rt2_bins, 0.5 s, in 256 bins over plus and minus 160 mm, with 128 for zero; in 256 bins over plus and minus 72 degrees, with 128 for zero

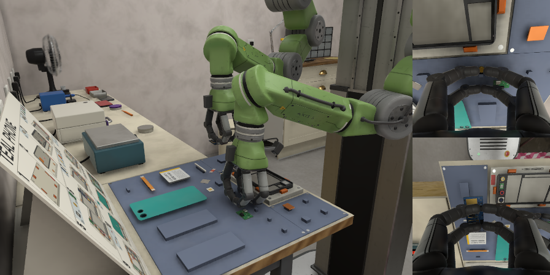R 379 -108 78, 0 0 -100, -2 100 0, 0, tips 18 -8 131, 18 8 132, -18 9 132, -18 -8 130. L 444 72 2, 12 -1 -99, 8 100 0, 5, tips 18 10 131, 18 -10 131, -18 -6 130, -18 6 130. Base. Camera 788 562 359, -45 -84 -32, -88 48 -4

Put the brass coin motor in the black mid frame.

0 128 128 128 128 128 128 255 128 128 128 128 128 128 128 128 128 128 128 128 95 129 153 128 128 131 255 128 125 126 128 132 126 128 131 126 128 125 126 128 128 128
